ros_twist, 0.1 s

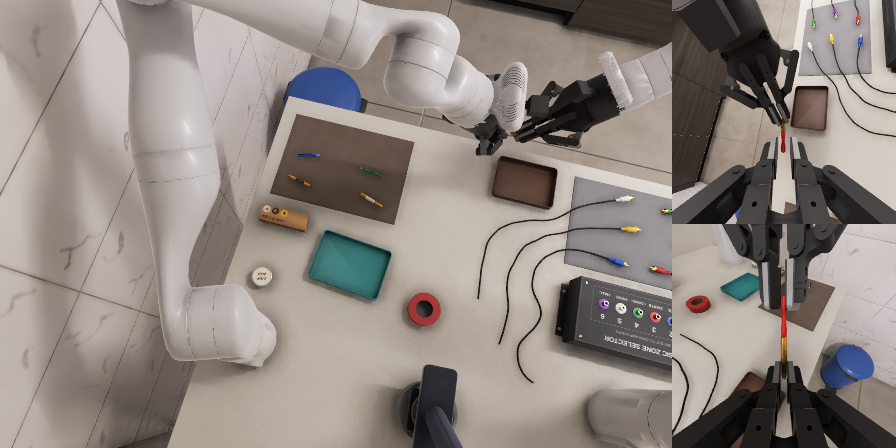R 510 -92 136, -31 74 -60, 90 43 6, 6. L 474 -27 195, 30 -53 -79, -95 -9 -30, 14. Camera 27 162 903, 30 6 -95, 20 -98 0

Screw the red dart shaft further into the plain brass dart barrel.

right_twist: {linear: {x: 0.000, y: 0.000, z: 0.000}, angular: {x: 0.00, y: 0.00, z: 0.00}}
right_gripper: {position: 0.000}
left_twist: {linear: {x: 0.030, y: -0.050, z: -0.074}, angular: {x: -0.14, y: 0.24, z: 0.39}}
left_gripper: {position: 0.014}
